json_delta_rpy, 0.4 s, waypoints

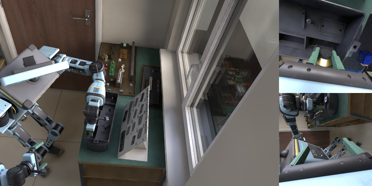R 397 -322 233, -6 85 -53, 36 -47 -80, 110. L 516 -18 104, -2 0 -100, 26 -97 0, 39. Base. Camera 943 -758 1461, -15 65 -75, 92 36 13

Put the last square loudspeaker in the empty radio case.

{"left": {"position": {"x": 0.1, "y": -0.1, "z": -10.6}, "rotation": {"roll": 0.0, "pitch": 0.1, "yaw": 0.0}, "grip": 0.29}, "base": {"forward": -0.1, "left": 0.2, "turn_left": 0.0}}
